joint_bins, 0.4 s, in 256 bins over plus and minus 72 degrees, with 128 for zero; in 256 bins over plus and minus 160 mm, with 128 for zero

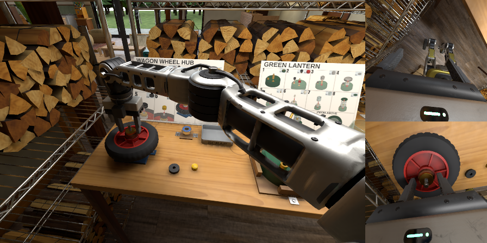R joints 88 -1 -91 35 -91 89 -112, 590 -40 115, 0 0 -100, -52 -85 0, 53. L joints 1 132 31 132 -39 81 -130, 257 225 311, 0 0 -100, 0 -100 0, 110. Torso joints 407. Base. Head -24 37. Camera 119 -35 474, 73 -32 -60, -40 -91 0

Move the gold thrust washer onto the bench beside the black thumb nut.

128 128 128 128 128 128 128 30 128 128 128 128 128 128 128 255 128 128 128 128 128 128
